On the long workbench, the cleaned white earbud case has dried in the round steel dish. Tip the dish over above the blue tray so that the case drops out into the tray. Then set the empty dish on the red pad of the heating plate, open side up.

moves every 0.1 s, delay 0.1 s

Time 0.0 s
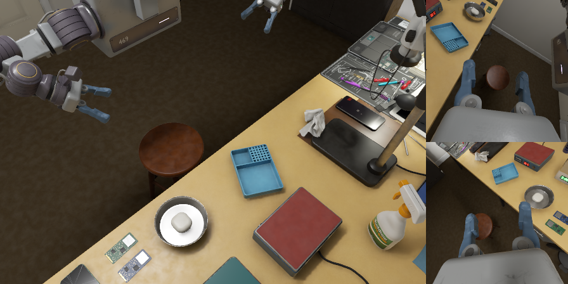C553 R438649391581558510514499401072e350642413 L533648474441552438422484561072e538628562

hold
B501500496
B505501485
B510503470
B515504456
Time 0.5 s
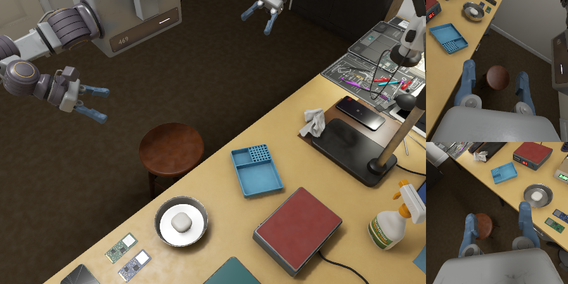C553 R435649390581558508511499401072e349642414 L533648470439552440424484563072e540628560

B518504444
B521504435
B523505428
B525505425
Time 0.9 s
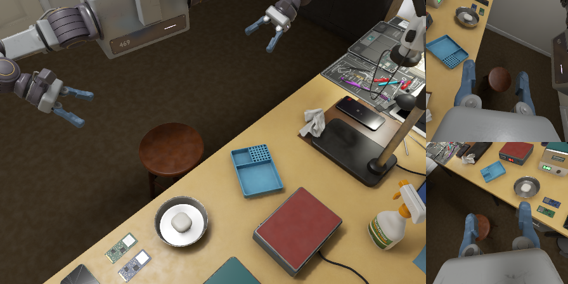C553 R421649386581558492491499400072e341642427 L533648445429552453438484577072e558628530

B525505426
B523505430
B520505437
B517504447
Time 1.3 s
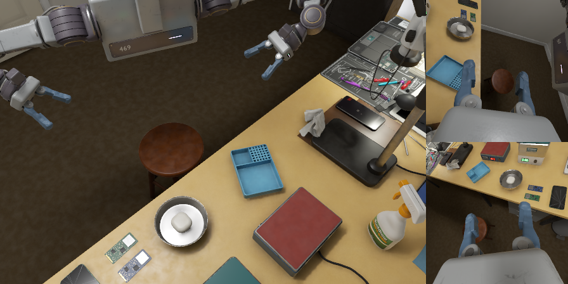C553 R408649385578558477473499404072e337642438 L528648422421552467453484587072e568628505

B513503459
B509502473
B504501488
hold
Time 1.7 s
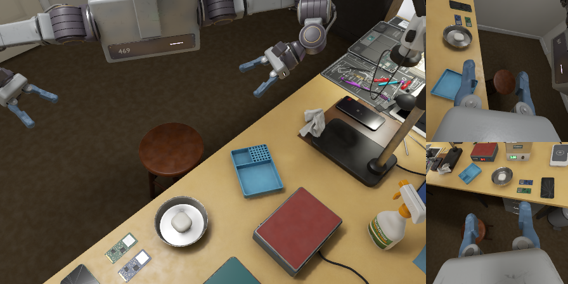C553 R400649385575558469462499407072e335642448 L523648410418552476463484592072e572628483

hold
hold
hold
L489511490498499495460
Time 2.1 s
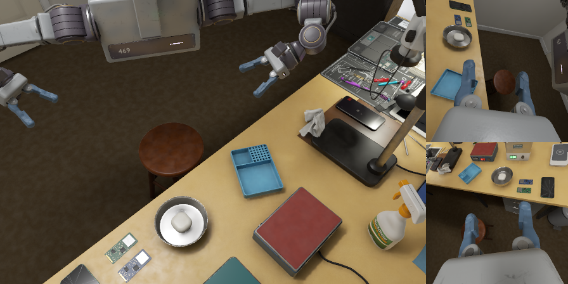C553 R400649385575558469463499407072e335642448 L523648410418552476463484591072e572628484

L477523481495498489460
L465535471493498483460
L459540467491497481465
L457543464491497479500
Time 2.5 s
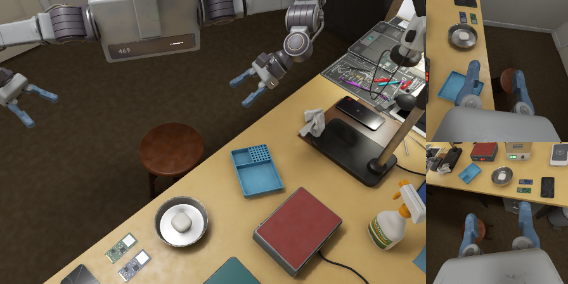C553 R400649385575558469463499407072e335642448 L514658402428563470460496591048e571624477

L456544464490496479500
L456545464490496479500
L457545464490496479500
L458546464490496479500
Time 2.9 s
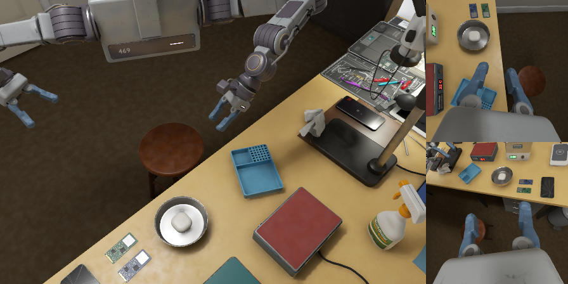C553 R400649385575558469463499407072e335642448 L499673390446574461458516589030e564618458

L459546464490496479500
L459547464489496478500
L460548464489497478500e438510437
L462549465490497478500e432517443
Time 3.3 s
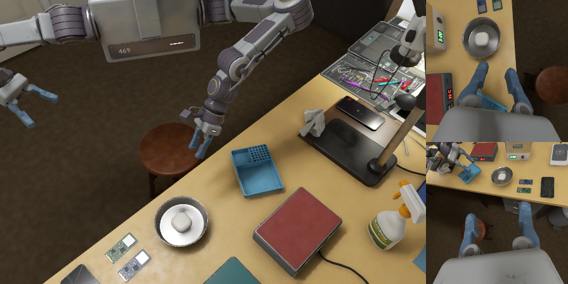C553 R400649385575558469463499407072e335642448 L486689378467580450461536584030e546617436

L466550467490497480500
L473546472491497482500
L481540479492498485500
L489527487495498490500
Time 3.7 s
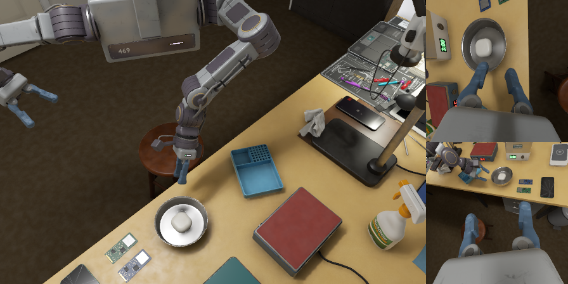C553 R400649385575558469463499407072e335642448 L476703368484580442467551580030e530623424

L495514494497499494500
hold
hold
L500500500
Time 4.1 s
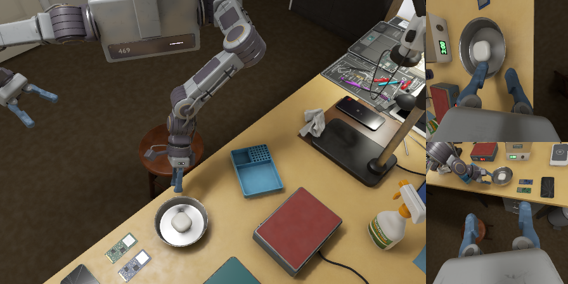C553 R400649385575558469463499407072e335642448 L475708366491579439470556577030e521627421

hold
L499507498
L497519495
L496527493
L497529490
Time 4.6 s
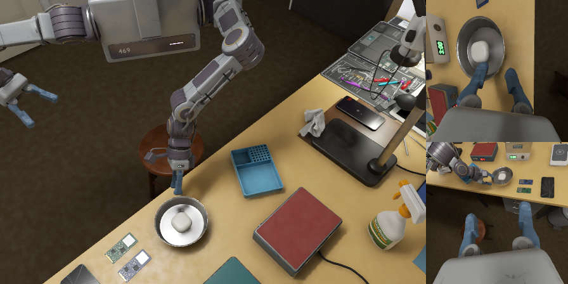C553 R400649385575558469463499407072e335642448 L474713365491579439470556577030e519631420

L499525490
L500520491
L501514494
L500507496
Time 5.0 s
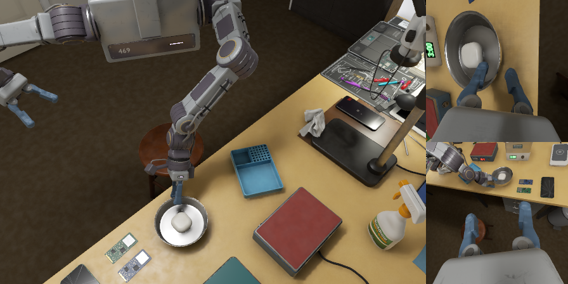C553 R400649385575558469463499407072e335642448 L474720362491579439470556577030e516637419

hold
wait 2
L500500500500500500470
hold
hold
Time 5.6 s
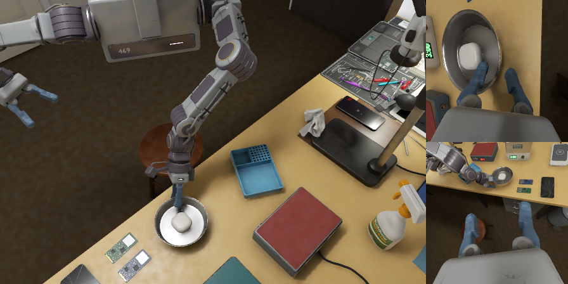C553 R400649385575558469463499407072e335642448 L473721361490579439470556577030e516637419

hold
hold
hold
hold
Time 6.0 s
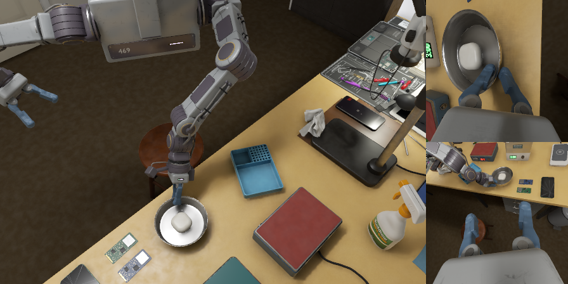C553 R400649385575558469463499407072e335642448 L474721361491579439470556577003e516637419

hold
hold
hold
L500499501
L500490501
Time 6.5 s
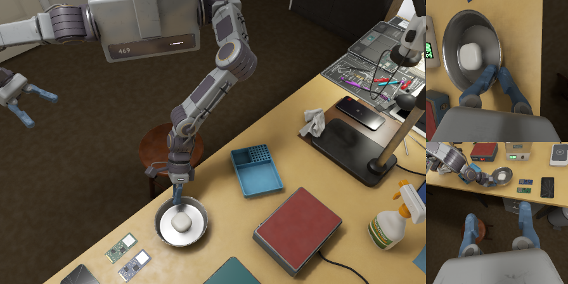C553 R400649385575558469463499407072e335642448 L474721361490579439470556577003e516637419

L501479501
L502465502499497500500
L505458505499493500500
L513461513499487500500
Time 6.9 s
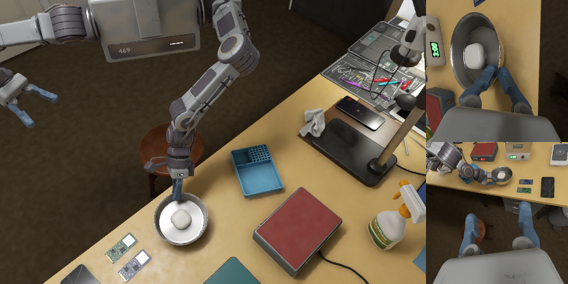C553 R400649386575558469463499407072e335642448 L474714362491579439468555577005e517633419

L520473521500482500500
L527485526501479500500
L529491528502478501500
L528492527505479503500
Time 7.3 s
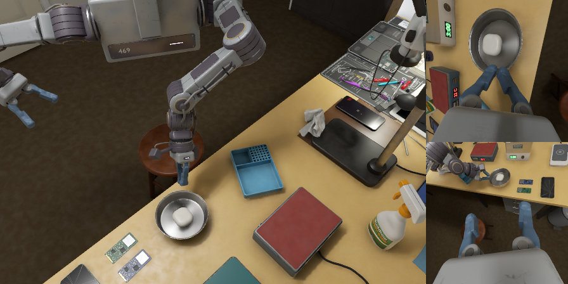C553 R400649385576558469463499407072e335642448 L482704370504579439451555568000e521625421

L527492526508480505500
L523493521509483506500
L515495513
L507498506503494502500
